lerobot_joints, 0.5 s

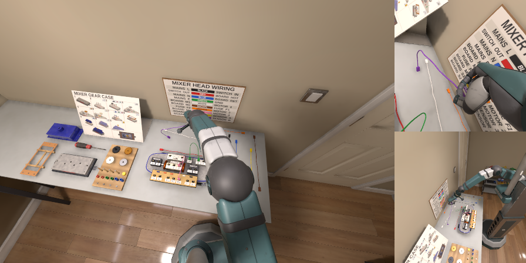R joints -95 65 62 16 -7, -19 740 198, 7 1 -100, -18 98 0, 0, tips 17 40 107, 19 52 109, 6 45 62. Torso joints 813. Base. Head 82 58. Camera -51 241 930, 7 52 -85, 99 -14 0
{"j1.pos": -95.2, "j2.pos": 64.8, "j3.pos": 61.6, "j4.pos": 16.2, "j5.pos": -6.6, "grip.pos": 0, "thumb_x.pos": 17.3, "thumb_y.pos": 40.4, "thumb_z.pos": 107.0, "index_x.pos": 19.0, "index_y.pos": 51.8, "index_z.pos": 108.6, "middle_x.pos": 6.4, "middle_y.pos": 45.2, "middle_z.pos": 62.3, "t1.pos": 813.3, "forward.pos": 0.0, "left.pos": 0.0, "turn_left.pos": 0.0, "pan.pos": 82.0, "tilt.pos": 58.1}

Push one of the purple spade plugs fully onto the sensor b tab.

{"j1.pos": -89.1, "j2.pos": 69.8, "j3.pos": 67.3, "j4.pos": 5.5, "j5.pos": -6.5, "grip.pos": 0, "thumb_x.pos": 19.6, "thumb_y.pos": 54.3, "thumb_z.pos": 98.2, "index_x.pos": 22.3, "index_y.pos": 38.5, "index_z.pos": 99.0, "middle_x.pos": 6.3, "middle_y.pos": 45.2, "middle_z.pos": 61.9, "t1.pos": 813.4, "forward.pos": -0.1, "left.pos": 0.0, "turn_left.pos": 0.0, "pan.pos": 82.0, "tilt.pos": 58.1}
